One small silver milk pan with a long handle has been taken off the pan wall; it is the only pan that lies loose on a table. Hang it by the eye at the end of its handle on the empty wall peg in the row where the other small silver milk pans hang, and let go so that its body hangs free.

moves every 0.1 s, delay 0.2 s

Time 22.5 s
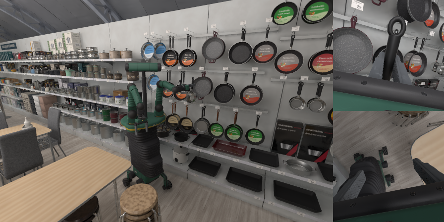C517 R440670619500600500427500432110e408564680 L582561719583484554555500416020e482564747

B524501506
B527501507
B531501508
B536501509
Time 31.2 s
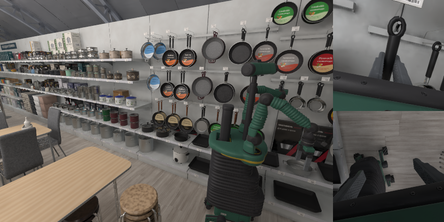C517 R732670489500600500468500405110e675564528 L815568692553484584585500447020e702563628

L507500515
L507500514
L506501511
L503502508
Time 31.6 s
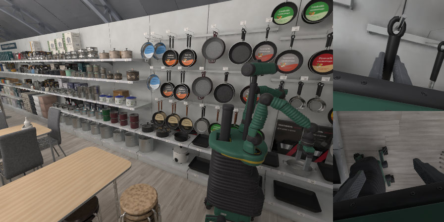C517 R732670489500600500468500405110e675564528 L819569698553484584585500447020e707564627

L501501505
L499499502
L498499500
hold
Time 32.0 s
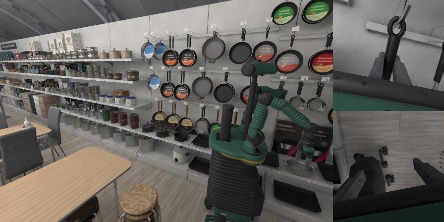C517 R732670489500600500468500405110e675564528 L822570702553484584585500447020e711564627

hold
hold
L498497499500500499540
L498497500500500499540
L498498500500500500540
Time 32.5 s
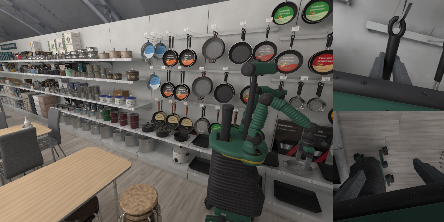C517 R732670489500600500468500405110e675564528 L822571702553485584585500447020e711564627

hold
hold
hold
L497499497
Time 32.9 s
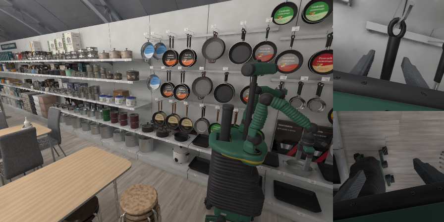C517 R732670489500600500468500405110e675564528 L821571702553484584585500447062e711564627

L494499493
L490500485
L484502475
L480503465
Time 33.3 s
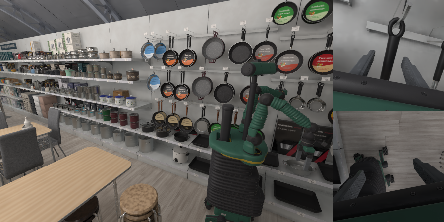C517 R732670489500600500468500405110e675564528 L820571700553484584585500447062e710564627

L478504458
L480506456
L484507459
L489505468
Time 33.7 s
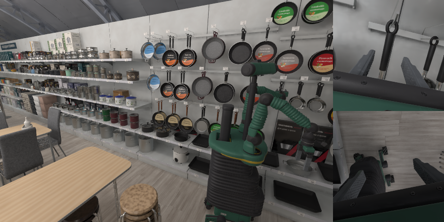C517 R731670489500600500468500405110e675564528 L812573684553484583584500446062e701563628

L493503478
L495501489
L497500496
hold
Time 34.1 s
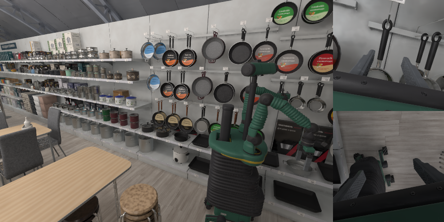C517 R732670489500600500468500405110e675564528 L808576672553484583584500446062e698564628

hold
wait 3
L498498502
hold
L499499501
